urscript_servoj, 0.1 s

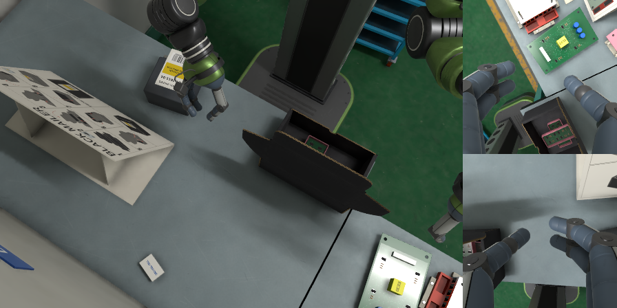R joints -8 -4 110 46 -81 92, 504 -69 984, 35 15 -93, 4 -99 -14, 22, tips 0 -20 145, 12 19 147, -12 19 146. L joints 33 10 118 26 -97 118, 494 469 1104, 10 30 -95, 84 -53 -8, 55, tips 0 37 146, 12 -36 147, -12 -36 146. Torso joints 759. Base. Camera 799 177 1812, -28 -16 -95, -53 85 1
servoj([-0.1351, -0.0697, 1.9155, 0.8050, -1.4106, 1.6053]) # right
rq_move(211) # right
set_thumb([0.000, -0.020, 0.145]) # right
set_index([0.012, 0.019, 0.147]) # right
set_middle([-0.012, 0.019, 0.146]) # right
servoj([0.5791, 0.1786, 2.0630, 0.4473, -1.6930, 2.0578]) # left
rq_move(143) # left
set_thumb([0.000, 0.037, 0.146]) # left
set_index([0.012, -0.036, 0.147]) # left
set_middle([-0.012, -0.036, 0.146]) # left
set_torso([0.759])
set_base([0.000, 0.000, 0.0000])

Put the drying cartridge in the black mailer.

servoj([-0.1254, -0.0637, 1.9045, 0.8119, -1.4147, 1.5975]) # right
set_thumb([0.000, -0.020, 0.146]) # right
set_middle([-0.012, 0.018, 0.147]) # right
servoj([0.5670, 0.1805, 2.0605, 0.4381, -1.6902, 2.0632]) # left
set_thumb([0.000, 0.036, 0.146]) # left
set_index([0.012, -0.035, 0.147]) # left
set_middle([-0.012, -0.036, 0.147]) # left
set_base([0.011, -0.009, -0.0370])
